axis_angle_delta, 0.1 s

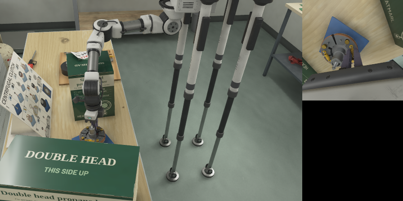R 639 433 90, 0 0 -100, -25 -97 0, 9. Base. Camera 556 1378 1035, -14 -76 -64, -99 13 6

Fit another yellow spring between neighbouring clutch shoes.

position: 0.0 0.0 -0.1; rotation: -0.88 -0.37 0.28 0.1; gripper: 2.4
base: 0.0 0.0 0.0
